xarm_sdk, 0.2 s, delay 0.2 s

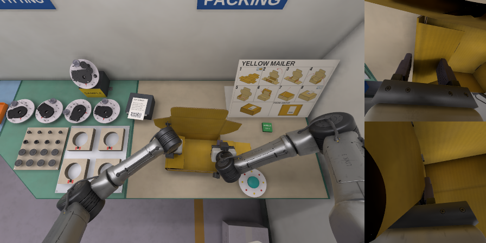R 364 -217 67, 67 -17 -72, 25 97 1, 2. L 381 2 75, 0 -1 -100, -26 -97 1, 57. Base. Head -11 69. Camera 215 -12 834, 36 -7 -93, -20 -98 0
right.set_servo_cartesian([364.0, -217.4, 66.6, 179.4, 43.9, 165.2])
right.set_gripper_position(21)
left.set_servo_cartesian([381.3, 1.8, 75.3, 179.4, -0.1, -14.8])
left.set_gripper_position(518)
base.move(0.0, 0.0, 0.0)
head.move(-11.4, 68.7)

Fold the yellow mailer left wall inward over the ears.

right.set_servo_cartesian([362.9, -218.0, 60.4, 180.0, 45.0, 165.8])
right.set_gripper_position(0)
left.set_servo_cartesian([380.0, 2.9, 45.3, 179.8, 0.0, -14.7])
left.set_gripper_position(329)
base.move(0.0, 0.1, 0.0)
head.move(-11.6, 68.6)
